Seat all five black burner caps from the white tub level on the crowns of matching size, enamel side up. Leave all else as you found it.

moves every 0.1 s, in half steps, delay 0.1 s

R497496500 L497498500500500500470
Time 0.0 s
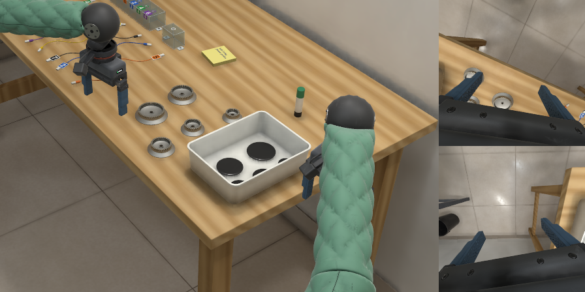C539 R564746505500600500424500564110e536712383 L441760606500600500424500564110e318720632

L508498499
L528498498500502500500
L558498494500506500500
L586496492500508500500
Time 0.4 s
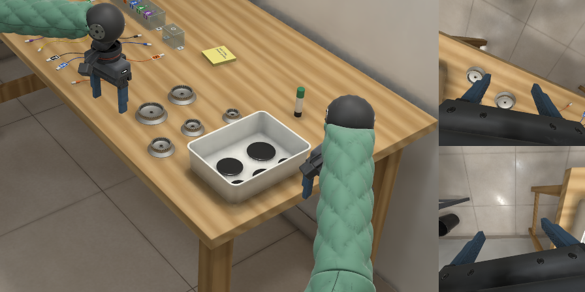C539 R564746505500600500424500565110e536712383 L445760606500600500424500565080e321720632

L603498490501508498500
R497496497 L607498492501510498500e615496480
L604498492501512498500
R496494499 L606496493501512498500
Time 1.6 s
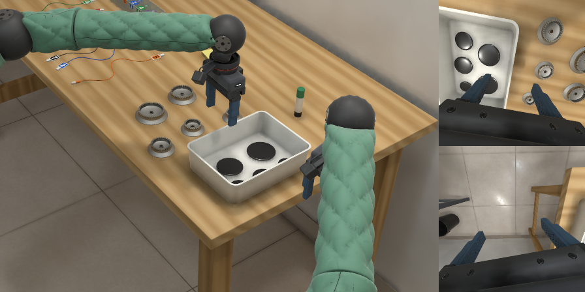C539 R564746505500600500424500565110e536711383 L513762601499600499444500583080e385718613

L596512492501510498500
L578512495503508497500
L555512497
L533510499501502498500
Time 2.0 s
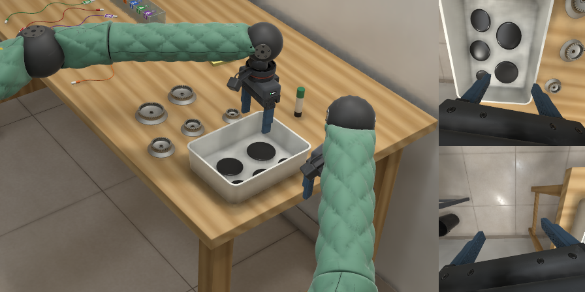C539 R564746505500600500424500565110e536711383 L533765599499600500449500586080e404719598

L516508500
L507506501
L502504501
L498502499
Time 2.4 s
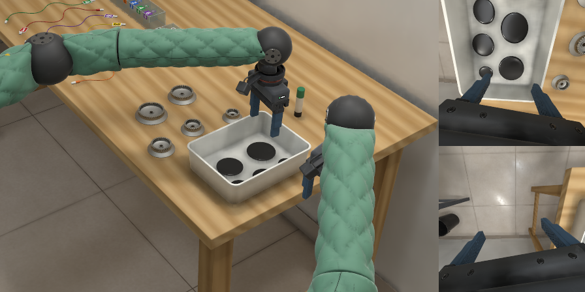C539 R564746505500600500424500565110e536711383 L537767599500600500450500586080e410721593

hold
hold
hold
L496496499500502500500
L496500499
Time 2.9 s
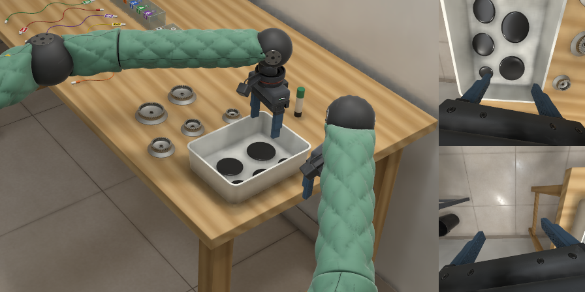C539 R564746505500600500424500565110e536711383 L537768599500600500450500587080e410721593

L494516498
L494536498
L494560498e512538489
L494572498e515540489
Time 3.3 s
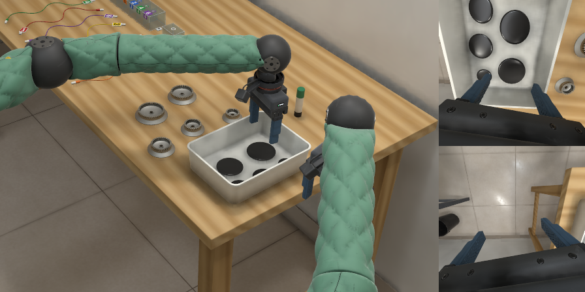C539 R564746505500600500424500565110e536711383 L537773599500600500451500587080e409724594

L496562499
L497540497
L497522497
L497512497
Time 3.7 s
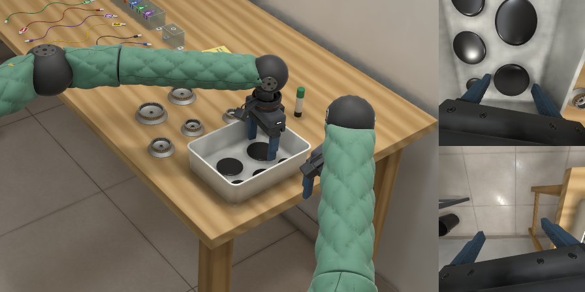C539 R564746505500600500424500565110e536712383 L536785599499600500451500587080e409729595

L497506500
L497502500
hold
hold
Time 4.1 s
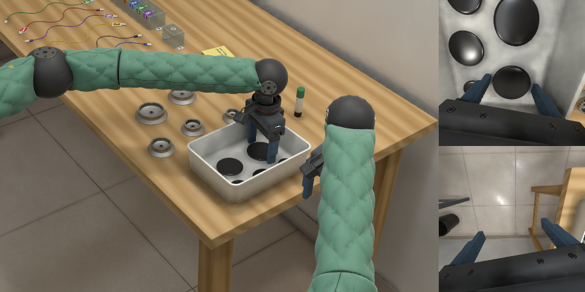C539 R564746505500600500424500565110e536712383 L536787599500600500451500587080e409731595

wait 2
L496496499
L494494498
hold
L496494499
hold
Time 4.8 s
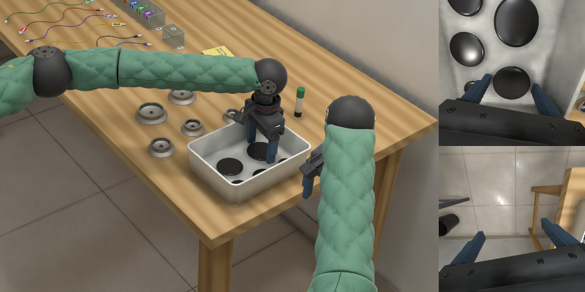C539 R564746505500600500424500565110e536712383 L536787598500600500451500587080e408731595

hold
L497496500501500498481
hold
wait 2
L496492499
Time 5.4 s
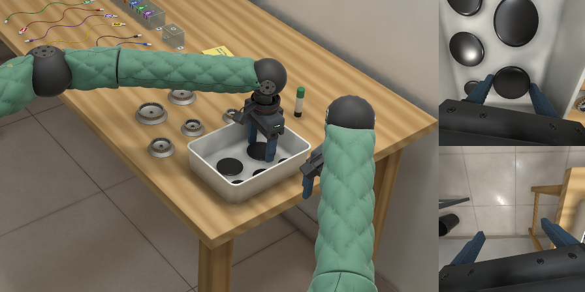C539 R564746505500600500424500565110e536712383 L536787598500600501451499587070e408731596

L496474499
L497448500
L498416499
L493402499e521458478
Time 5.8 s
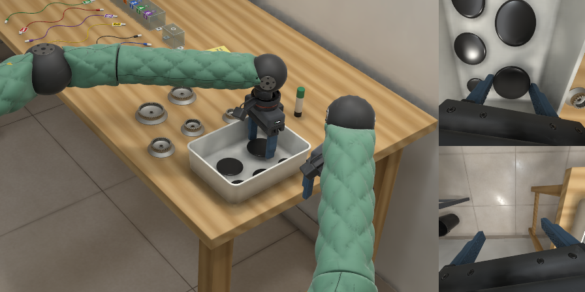C539 R564746505500600500424500565110e536712383 L536782599500600501451499587070e408729596

L486412504e513460485
L470436514
L441466529
L415486544
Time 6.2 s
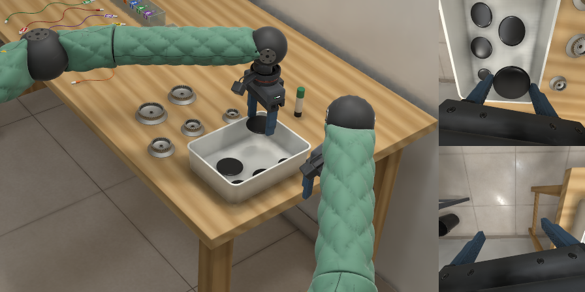C539 R564746505500600500424500565110e536712383 L533765599500600501451499587070e406719597

L401494552e425508560
L396496551e422506557
L396496548e420510553
L399496548e423512547
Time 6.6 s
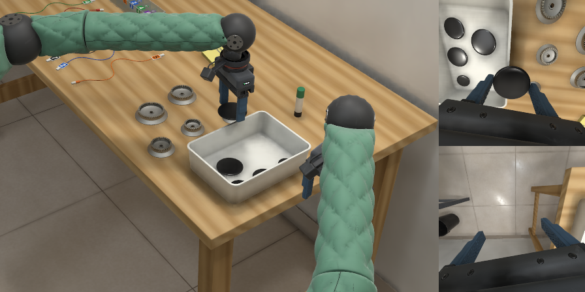C539 R564746505500600500424500565110e536712383 L515764609501600501451499587070e387719611

L400498549e421518543
L398500552e418518541
R497496500 L396504551e416514536
L395508552e415514532
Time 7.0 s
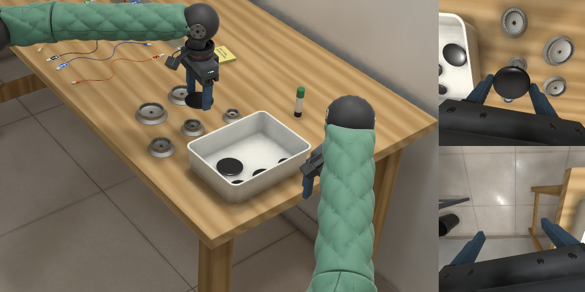C539 R564746505500600500424500565110e536711383 L494764620501600501451499587070e367721622

L400516549e418518528
L407524544
L425532536
L444538529
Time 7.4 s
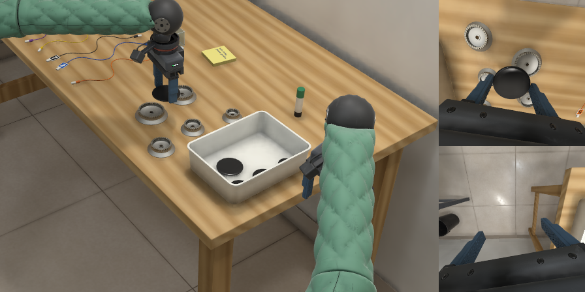C539 R564745505500600500424500565110e536712383 L474768630501600501451500587070e346723629

L469532515
L485524505
L493512502
L494506500
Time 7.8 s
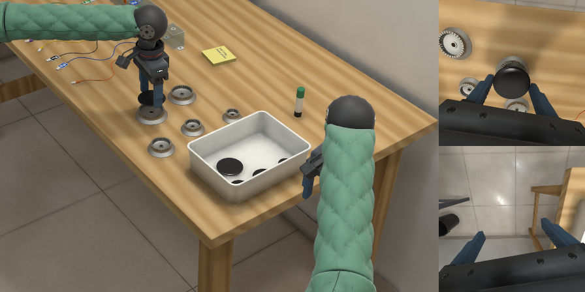C539 R564746505500600500424500565110e536712383 L466775634500600501451499587070e339727631

L496502499
hold
hold
hold
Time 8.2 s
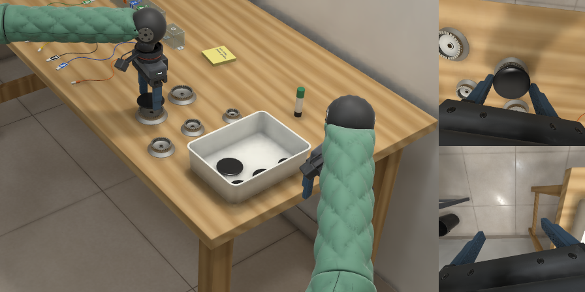C539 R564746505500600500424500565110e536712383 L465777634500600501451499587070e338728631

hold
hold
L500498500
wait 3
L496508499
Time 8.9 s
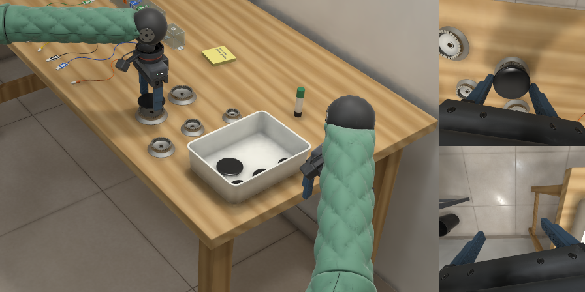C539 R564746505500600500424500565110e536712383 L466777634500600501451499587070e339728631

L496520499e510510498
Re504500514 L497526500
L497520500
L498510499
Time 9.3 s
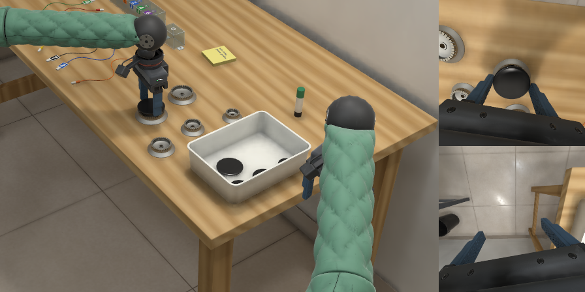C539 R564746505500600500424500565110e536712383 L466782634500600501451499587070e338729631

L496510499
L497504500
hold
hold
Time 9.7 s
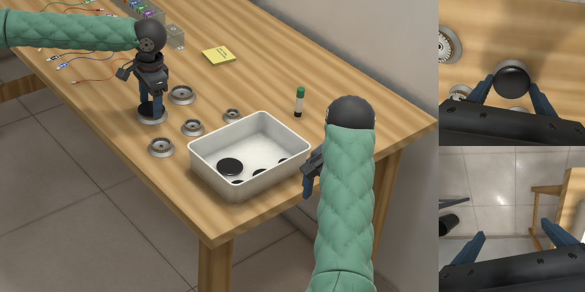C539 R564746505500600500424500565110e536712383 L466784634500600501451499587070e338730631

L497500500498500499510
hold
hold
hold
hold
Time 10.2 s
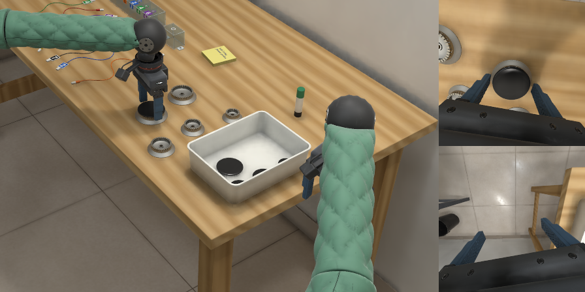C539 R564746505500600500424500565110e536712383 L465784634500600500451500587080e338730631

hold
L501478496
L509456489
L532440472500510500500
L554438452500522500500
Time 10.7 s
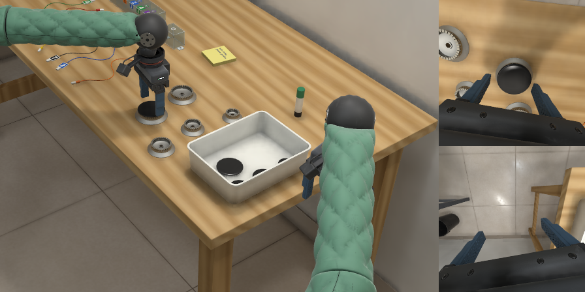C539 R564746505500600500424500565110e536712383 L467779633501600500451500587080e339728631

L574446435502530501500
L580462431502534501500
L582476428500536500500e602490466
L581482430498538499500
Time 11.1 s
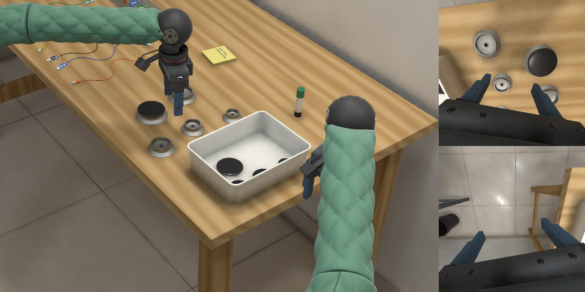C539 R564746505500600500424500564110e536712383 L483769620500600500472499596080e354724627

L580488431500540500500
L577492432500540500500
L578494430501540498500e594504454
L578496433501540498500e597500448
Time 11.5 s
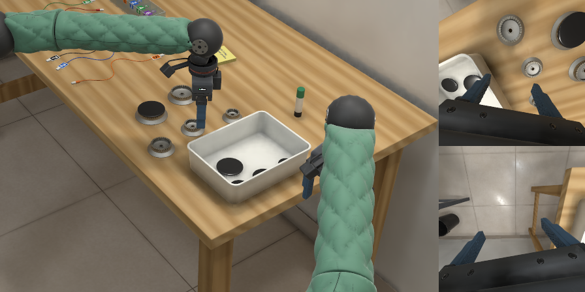C539 R564746505500600500424500565110e536712383 L500768605499600500500500600080e372723620

L578496433501538498500e595502444
L580498431500538500500e599506437
L582494428498538499500e601506431
L584498427500536497500e601506425
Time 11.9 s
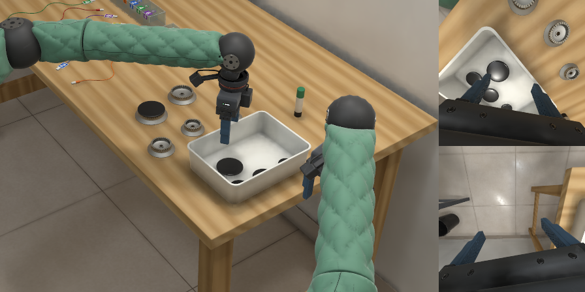C539 R564746505500600500424500565110e536712383 L518767591499600500529500596080e390721609

L574498435501528498500
L564496444501522498500
L545496460501516498500
L526496475501510498500
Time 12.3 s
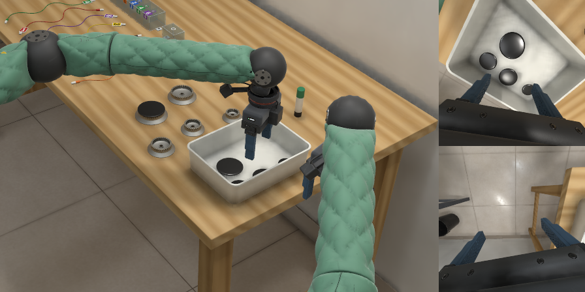C539 R564746505500600500424500565110e536712383 L534768578500600500547500588080e406721596

L512496486
R496496502 L506496492498502499500
hold
L500498497
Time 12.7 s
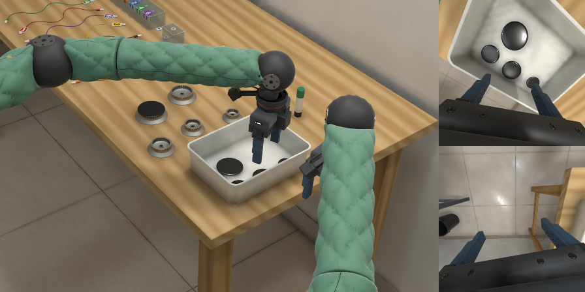C539 R564746505500600500424500565110e536712383 L537767575500600500550500587080e411722592

hold
R497496497 L497496497
hold
hold
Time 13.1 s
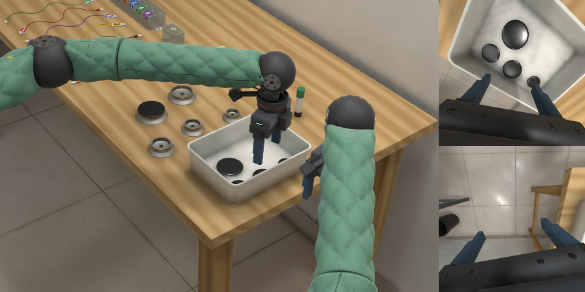C539 R564746504500600500424500565110e536712383 L537768575500600500550500587080e411722592

hold
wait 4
L496514502500500500483
R497496500 L496536502
L497560500e515538489
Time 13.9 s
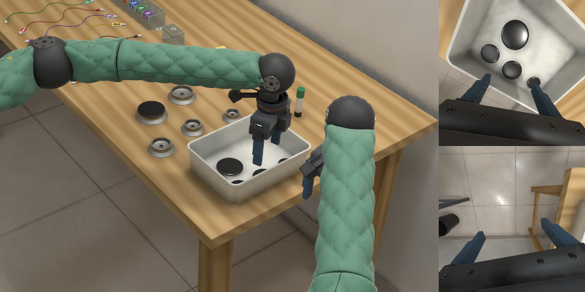C539 R564746504500600500424500565110e536712383 L537770575500600500550500587080e411722592

L497572500e515540489
L497562500
L496544499
L497524497
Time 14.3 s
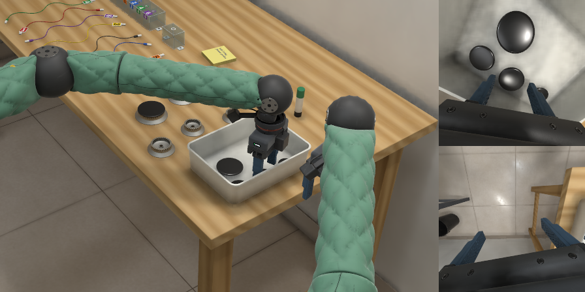C539 R564746505500600500424500565110e536712383 L537784575500600500550500587063e411729593

L496514499
L497504500
L497502500
hold
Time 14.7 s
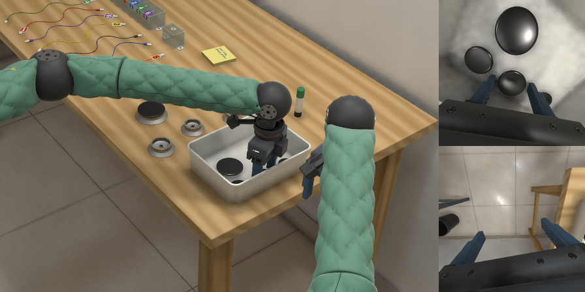C539 R564746505500600500424500565110e536712383 L537787575500600500550500587063e411732593

hold
hold
L497496500501500498481
hold
hold
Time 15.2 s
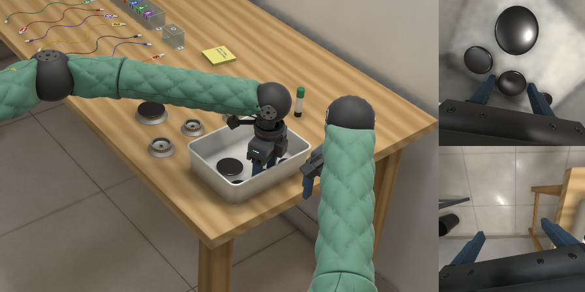C539 R564746505500600500424500565110e536712383 L537787575500600500550500587063e411732593

hold
hold
hold
L496486499
L494468500
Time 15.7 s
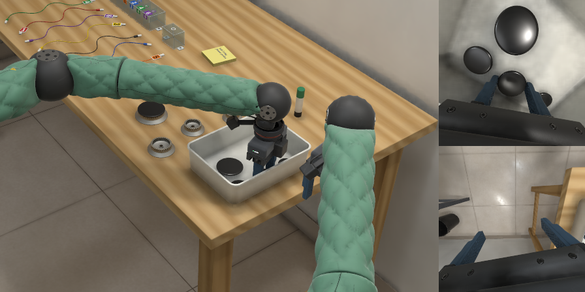C539 R564746505500600500424500565110e536712383 L537787575500600501550499587053e410732593

L483444504
L464424511
L441420523e466470531
L422434530499502502500e451470542
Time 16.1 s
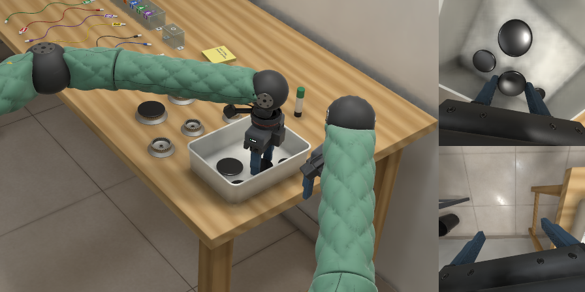C539 R564746505500600500424500565110e536712383 L534778576501600501550499587053e407727596

L408452537
R497498500 L402472538499500502500
L400480541
R497496500 L397490541e423506550
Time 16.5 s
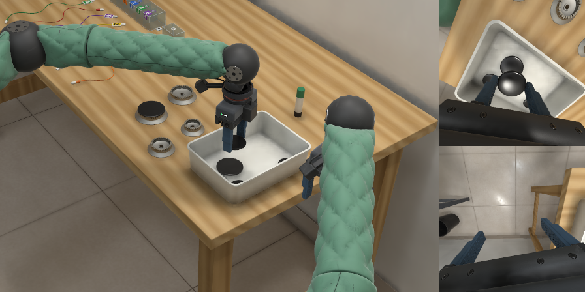C539 R564746505500600500424500565110e536712383 L516767583501600501550499586053e391722609

L398496539e421506546
L395496539e418506543
L395502539
L397510541
